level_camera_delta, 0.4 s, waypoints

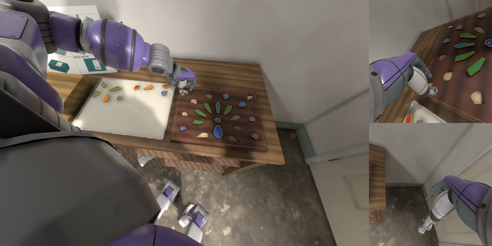R 478 176 -31, 0 100 1, 73 -1 68, 96, tips 15 -12 123, 21 106 124, 4 106 125, -13 107 122. L 11 446 413, 0 100 0, -81 0 -59, 17, tips 15 -25 124, 15 -69 126, 6 -44 72, -10 -40 65. Base. Head 37 62. Camera 518, 0 88 47, 100 0 0

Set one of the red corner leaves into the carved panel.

R500500500500500500500 L401512571500473501499t500500500i500500500m500500502r500500500 B500500500 E499500
